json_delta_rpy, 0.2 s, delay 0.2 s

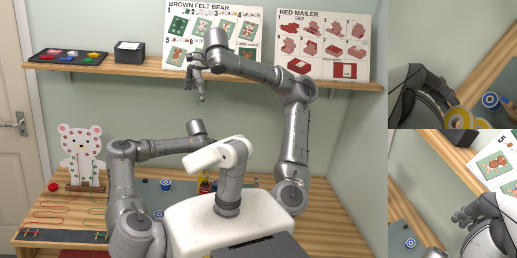R 533 -93 632, 0 0 -100, 100 0 0, 104, tips 9 -10 133, 25 112 135, 7 113 135, -11 113 131. L 654 -222 243, 0 -1 -100, -75 66 -1, 48, tips 13 -16 134, 26 -80 135, 7 -80 135, -11 -46 60. Base. Camera -502 352 1058, 81 -36 -46, -37 -93 7

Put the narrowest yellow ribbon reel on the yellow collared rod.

{"right": {"position": {"x": 0.0, "y": 0.5, "z": 0.0}}, "left": {"position": {"x": 0.0, "y": 0.3, "z": 0.1}, "grip": 0.32}}
